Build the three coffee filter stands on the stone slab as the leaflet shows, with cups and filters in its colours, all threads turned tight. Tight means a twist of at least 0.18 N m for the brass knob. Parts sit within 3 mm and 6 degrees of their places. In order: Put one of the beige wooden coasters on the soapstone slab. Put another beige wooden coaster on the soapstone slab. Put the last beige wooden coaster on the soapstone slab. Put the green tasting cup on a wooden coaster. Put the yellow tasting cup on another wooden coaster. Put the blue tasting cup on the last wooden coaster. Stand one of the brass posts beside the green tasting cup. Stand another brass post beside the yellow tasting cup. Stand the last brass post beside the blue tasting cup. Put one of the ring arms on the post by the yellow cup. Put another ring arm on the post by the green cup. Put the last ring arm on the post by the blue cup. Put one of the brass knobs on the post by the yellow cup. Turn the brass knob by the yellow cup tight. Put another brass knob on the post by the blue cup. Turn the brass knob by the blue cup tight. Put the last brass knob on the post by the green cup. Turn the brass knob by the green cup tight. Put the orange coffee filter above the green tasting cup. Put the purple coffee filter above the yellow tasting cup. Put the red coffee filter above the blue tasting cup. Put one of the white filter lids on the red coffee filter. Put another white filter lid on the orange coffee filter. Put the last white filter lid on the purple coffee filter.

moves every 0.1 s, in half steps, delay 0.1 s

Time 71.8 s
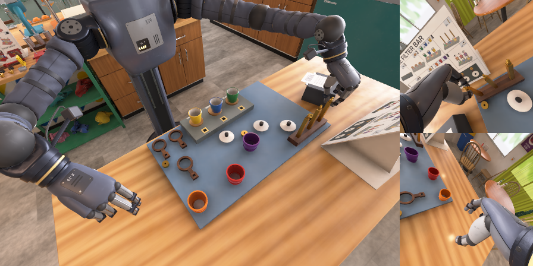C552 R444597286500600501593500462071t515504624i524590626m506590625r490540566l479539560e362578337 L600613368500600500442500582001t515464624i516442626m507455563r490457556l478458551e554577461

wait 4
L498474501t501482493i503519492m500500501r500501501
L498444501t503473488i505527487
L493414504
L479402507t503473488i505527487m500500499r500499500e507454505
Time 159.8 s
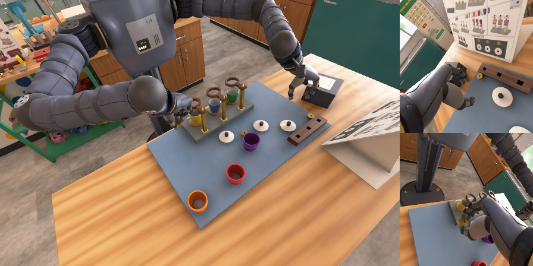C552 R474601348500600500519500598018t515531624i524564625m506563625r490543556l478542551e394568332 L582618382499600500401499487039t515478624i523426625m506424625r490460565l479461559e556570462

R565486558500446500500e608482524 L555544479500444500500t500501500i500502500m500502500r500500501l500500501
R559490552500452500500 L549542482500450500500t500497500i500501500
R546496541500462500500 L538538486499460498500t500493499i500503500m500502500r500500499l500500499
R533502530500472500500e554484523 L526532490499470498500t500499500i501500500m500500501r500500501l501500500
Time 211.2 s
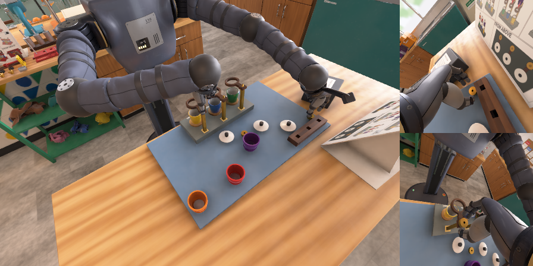C552 R491604365500600501479499598026t515526624i524567625m506566626r490540566l478539559e425564340 L596632377500600500421500439036t515479624i524428625m506428626r490460566l479461560e542575434

R499500498498484501500t500501500i500501500
Rt500503499i499499500m500499499
Rt501510497i499497499m500498498r500500497l501500498
R500502500
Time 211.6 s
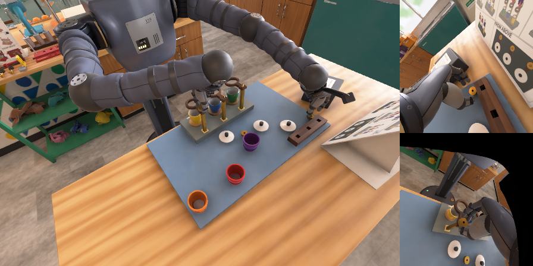C552 R491603365500600500466500594020t515528625i524564625m506561626r490540566l478539559e426564341 L596632377500600500421500439036t515479624i524428625m506428626r490460566l479461560e542575434

Rm500496498r500500497l501501497
R498502501500520500500t500510497i499494498m500494498r500500497e481496490
R498502501500546500500l501500498
R496502497498572501500t501511497i499493498m500494498r500500497l500500498
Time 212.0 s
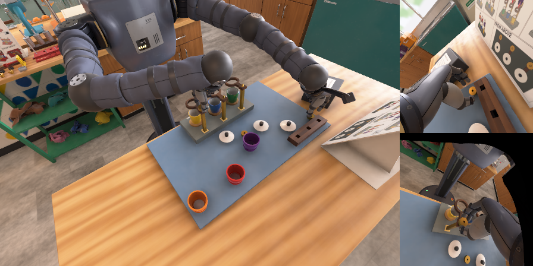C552 R491604365500600500472500596018t515530624i524564625m506562625r490540562l479540556e425564340 L596632377500600500421500439036t515479624i524428625m506428626r490460566l479461560e542575434

R497502499500592500500t502513496m500493497r500500497l500500498e416504469
R497502499500600500500t503515496l500500498
R497502499500602500500r500501497l500501498
R498502501499600498500t503514496i499493498l500501498e420480483
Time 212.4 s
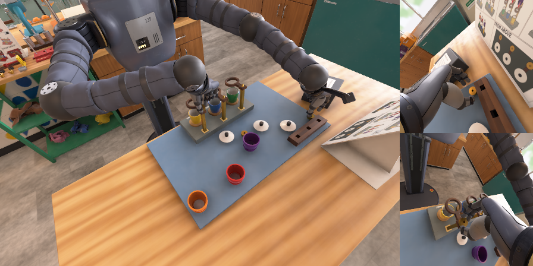C552 R491604364499600499534501594017t514530624i524563625m507561625r490540559l479540554e409564334 L596632376500600500421500439036t515479624i524428625m506428626r490460566l479461560e541575434

R498500501499598498500
R499500503502594499500
R499500503501586497500r500501499l500501499
R499502503499582498500
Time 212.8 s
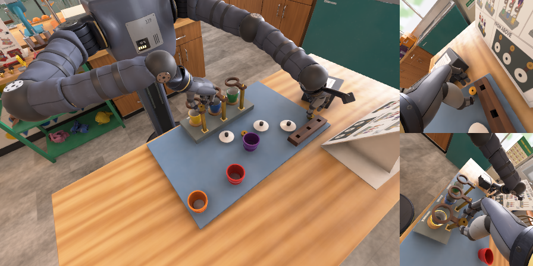C552 R491604365499600500588501547017t515530624i524563625m507561625r490541557l478541552e395559331 L596632377500600500421500439036t515479624i524428625m506428626r490460566l479461560e542575434

R499502503498582501500e507508501
R499500503498584501500r499502499e525540500
R501502502500592500500
R502502499498598501500
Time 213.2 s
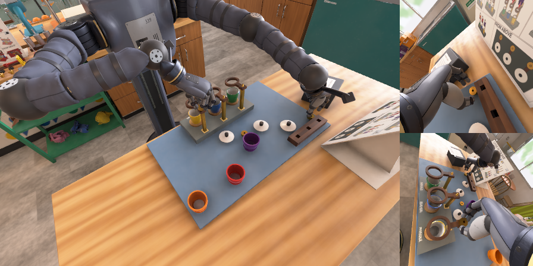C552 R491604365499600500599501487017t515530624i524563625m507561625r490542556l478542551e395559331 L596632377500600500421500439036t515479624i524428625m506428626r490460566l479461560e542575434

R503500501498588501500
R503500501497572499500t503513497i499494499m499494498
R500500500498542501500t501505499i499498499m500498499
R500500500499512503500t500499500i500501500m500501500
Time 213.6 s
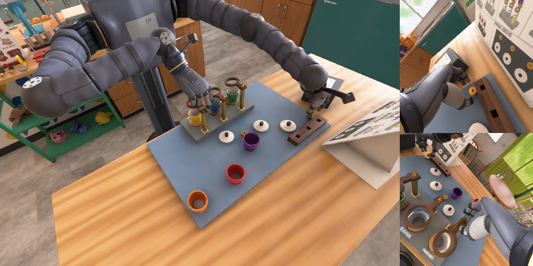C552 R491604365500600501572500431017t515530624i524563625m506561625r490543556l478542551e407559334 L596632377500600500421500439036t515479624i524428625m506428626r490460566l479461560e542575434

R498502501498480501500t500498500i500502500m500502500
R497502499498452501500t500497500i500503500m500503500
R497500499501428502500t500496500i500504500m500504500e440504488
R499500498501410502500t500493500i500507500m500509500r500498504l500499503
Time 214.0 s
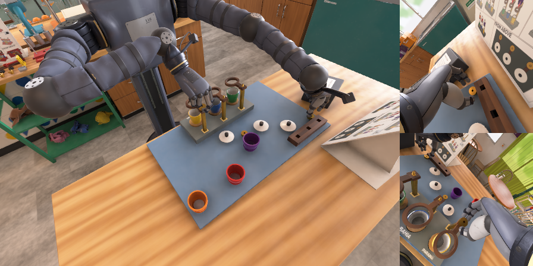C552 R491604365499600500579500439022t515527624i524565625m506563625r490543556l478542551e405560333 L596632377500600500421500439036t515479624i524428625m506428626r490460566l479461560e541575434

R499498498502406499500t500495500i500506500m500508500r500499503e442500491
R499498498501408497500m500506500r500498507l501498506
R501498497501412497500r500500504l500499503
R502500499502414499500i500501500r500500504l500500503
